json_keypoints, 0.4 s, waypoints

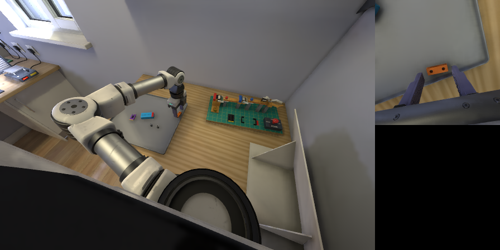R 683 223 36, 0 -1 -100, 98 -19 0, 55. Base. Head 18 54. Camera 239 23 571, 56 18 -81, 31 -95 0
{"arm": {"points": [682.6, 223.5, 156.2, 646.3, 229.9, 36.1, 719.6, 215.7, 36.4]}, "base": [0.0, 0.0, 0.000], "head": [0.319, 0.943]}

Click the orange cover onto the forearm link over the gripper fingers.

{"arm": {"points": [682.2, 222.9, 137.6, 645.8, 229.2, 17.5, 719.2, 215.8, 17.7]}, "base": [-0.3, 0.0, 0.000], "head": [0.308, 0.944]}
